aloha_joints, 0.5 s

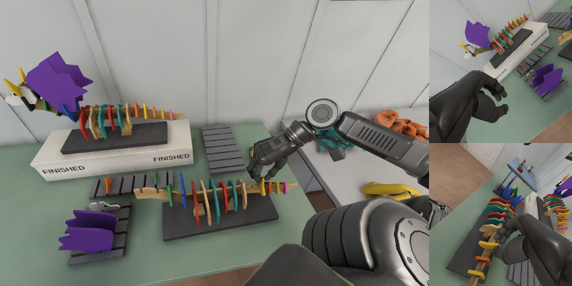R joints 114 118 -112 124 114 -70 -58, 237 -389 959, 3 7 -100, 49 87 7, 13, tips 15 33 125, 24 61 126, 7 61 125, -10 41 61, -22 40 55. L joints 69 55 -40 116 81 -84 13, 445 202 1103, 5 -3 -100, -76 64 -6, 12, tips 15 -33 124, 24 -60 126, 6 -60 125, -10 -40 66, -22 -39 59. Torso joints 310. Base. Head -40 41. Camera 68 -55 1407, 55 -48 -68, -65 -76 2
[1.202, 0.966, -0.705, 2.022, 1.420, -1.459, 0.219, 0.13, 0.015, -0.033, 0.124, 0.024, -0.060, 0.126, 0.006, -0.060, 0.125, -0.010, -0.040, 0.066, -0.022, -0.039, 0.059, 1.984, 2.064, -1.957, 2.170, 1.993, -1.221, -1.004, 0.13, 0.015, 0.033, 0.125, 0.024, 0.061, 0.126, 0.007, 0.061, 0.125, -0.010, 0.041, 0.061, -0.022, 0.040, 0.055, 0.310, 0.000, 0.000, 0.000, -0.703, 0.724]

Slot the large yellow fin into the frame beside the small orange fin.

[1.198, 0.967, -0.706, 2.022, 1.418, -1.456, 0.218, 0.13, 0.015, -0.033, 0.124, 0.024, -0.060, 0.125, 0.006, -0.061, 0.125, -0.011, -0.040, 0.066, -0.021, -0.039, 0.060, 2.019, 2.034, -1.930, 2.204, 1.985, -1.247, -0.927, 0.13, 0.015, 0.033, 0.125, 0.024, 0.061, 0.126, 0.007, 0.062, 0.125, -0.010, 0.041, 0.064, -0.021, 0.040, 0.059, 0.311, 0.000, 0.000, 0.000, -0.701, 0.724]
